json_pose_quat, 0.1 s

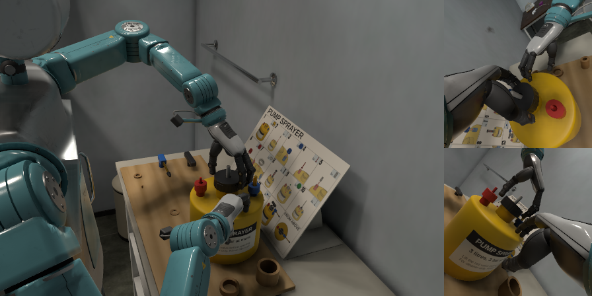R 448 -55 151, 43 34 -83, 66 52 55, 70, tips 15 5 125, 24 89 125, 6 90 125. L 470 43 216, 0 1 -100, -53 85 1, 77, tips 15 -1 125, 24 -93 125, 7 -92 125. Base. Camera 143 -644 696, 36 81 -47, 92 -39 5
{"right": {"position": [0.448, -0.055, 0.151], "rotation": [0.127, 0.419, 0.861, 0.259], "gripper": 0.070, "thumb": [0.015, 0.005, 0.125], "index": [0.024, 0.089, 0.125], "middle": [0.006, 0.090, 0.125]}, "left": {"position": [0.470, 0.043, 0.216], "rotation": [0.001, -0.275, 0.962, 0.003], "gripper": 0.077, "thumb": [0.015, -0.001, 0.125], "index": [0.024, -0.093, 0.125], "middle": [0.007, -0.092, 0.125]}, "base": [0.000, 0.000, 0.000]}

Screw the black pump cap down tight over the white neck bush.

{"right": {"position": [0.448, -0.057, 0.140], "rotation": [0.117, 0.423, 0.865, 0.244], "gripper": 0.055, "thumb": [0.015, 0.004, 0.125], "index": [0.023, 0.089, 0.125], "middle": [0.006, 0.077, 0.125]}, "left": {"position": [0.470, 0.042, 0.217], "rotation": [0.001, -0.418, 0.909, 0.003], "gripper": 0.076, "thumb": [0.015, -0.002, 0.125], "index": [0.023, -0.092, 0.125]}}
